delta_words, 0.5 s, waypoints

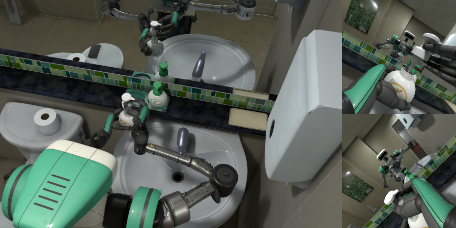R -159 1095 867, -69 13 71, 72 4 69, 21, tips 14 31 124, 22 60 125, 4 75 128, -13 95 122, -27 95 107. L -165 1228 878, 89 29 35, 29 23 -93, 74, tips 16 0 126, 20 -91 126, 4 -87 126, -12 -88 122, -27 -87 110. Base. Camera 2310, 1 80 59, 100 -1 0

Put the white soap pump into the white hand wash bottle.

R left 1 down 14 tipaway 0 close 15t501514496i499494498m501491498r500500500l500501499 L up 1 tipaway 0 close 15t502469499i500512501m500514498r500500500l500499500 B500500500
